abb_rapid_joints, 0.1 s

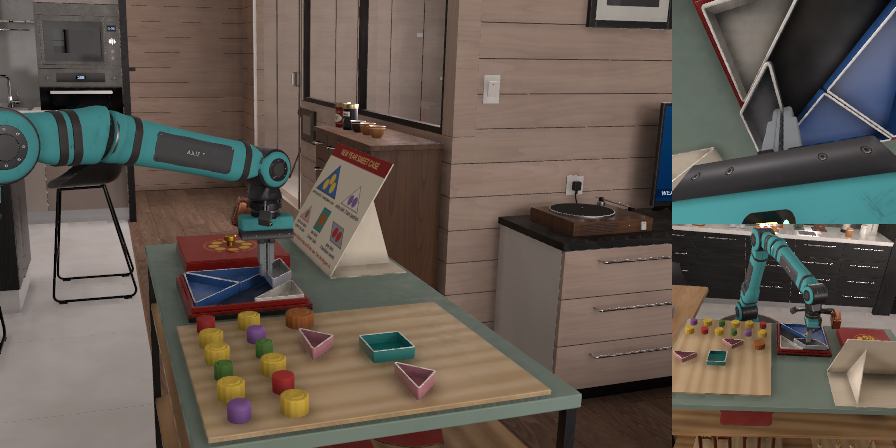R joints -37 18 86 0 76 -65, 679 468 55, 0 0 -100, -98 -20 1, 3. Camera 666 -1063 512, 10 97 -23, 99 -10 1
MoveAbsJ [-37.1,18.3,85.6,-0.1,76.2,-64.6], vmax, fine, tool0;
g_MoveTo 2.5;

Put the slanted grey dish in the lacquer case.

MoveAbsJ [-37.1,18.3,86.4,-0.2,74.9,-64.4], vmax, fine, tool0;
g_MoveTo 0.0;
